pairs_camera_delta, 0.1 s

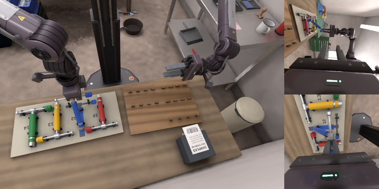R -251 7 622, -10 47 87, -26 -86 44, 7. L 100 -90 614, -97 16 -21, 11 -48 -87, 31. Base. Camera 1522, 11 -48 -87

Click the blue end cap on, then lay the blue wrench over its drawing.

R: position x=-4 y=+0 z=+20 rotation rx=+0.1 ry=-0.1 rz=+0.0 grip=-7 | L: position x=+0 y=+0 z=+0 | base forward=+0 left=+0 turn_left=+0.0
